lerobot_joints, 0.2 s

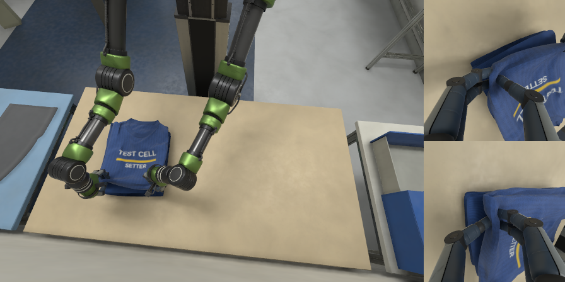R joints 9 35 57 7 -75 156, 652 -323 106, -35 -9 -93, -91 -22 36, 4, tips 0 -10 143, 12 11 145, -12 11 145. L joints -19 36 48 60 -79 71, 640 -116 108, 13 -38 -91, -38 -87 31, 3, tips 0 10 144, 12 -10 146, -12 -10 145. Torso joints 708. Base. Camera 771 141 942, -39 -4 -92, -12 99 1
{"right_j1.pos": 9.5, "right_j2.pos": 35.2, "right_j3.pos": 57.1, "right_j4.pos": 7.3, "right_j5.pos": -74.8, "right_j6.pos": 156.2, "right_grip.pos": 3, "right_thumb_x.pos": 0.0, "right_thumb_y.pos": -9.8, "right_thumb_z.pos": 142.7, "right_index_x.pos": 11.5, "right_index_y.pos": 10.9, "right_index_z.pos": 145.5, "right_middle_x.pos": -11.5, "right_middle_y.pos": 11.1, "right_middle_z.pos": 145.2, "left_j1.pos": -18.9, "left_j2.pos": 35.7, "left_j3.pos": 47.9, "left_j4.pos": 60.4, "left_j5.pos": -78.7, "left_j6.pos": 71.4, "left_grip.pos": 2, "left_thumb_x.pos": 0.0, "left_thumb_y.pos": 10.2, "left_thumb_z.pos": 143.5, "left_index_x.pos": 11.5, "left_index_y.pos": -10.1, "left_index_z.pos": 145.6, "left_middle_x.pos": -11.5, "left_middle_y.pos": -9.9, "left_middle_z.pos": 145.4, "t1.pos": 708.3, "forward.pos": 0.0, "left.pos": 0.0, "turn_left.pos": 0.0}

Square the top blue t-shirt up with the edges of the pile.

{"right_j1.pos": 8.8, "right_j2.pos": 37.6, "right_j3.pos": 51.4, "right_j4.pos": 8.2, "right_j5.pos": -71.3, "right_j6.pos": 154.4, "right_grip.pos": 0, "right_thumb_x.pos": 0.0, "right_thumb_y.pos": -0.1, "right_thumb_z.pos": 138.5, "right_index_x.pos": 11.5, "right_index_y.pos": 1.4, "right_index_z.pos": 141.5, "right_middle_x.pos": -11.5, "right_middle_y.pos": 1.6, "right_middle_z.pos": 141.3, "left_j1.pos": -18.2, "left_j2.pos": 36.4, "left_j3.pos": 44.8, "left_j4.pos": 60.8, "left_j5.pos": -77.2, "left_j6.pos": 69.5, "left_grip.pos": 0, "left_thumb_x.pos": 0.0, "left_thumb_y.pos": 7.6, "left_thumb_z.pos": 142.0, "left_index_x.pos": 11.5, "left_index_y.pos": -7.6, "left_index_z.pos": 144.3, "left_middle_x.pos": -11.5, "left_middle_y.pos": -6.5, "left_middle_z.pos": 143.9, "t1.pos": 708.3, "forward.pos": 0.0, "left.pos": -0.1, "turn_left.pos": 0.0}
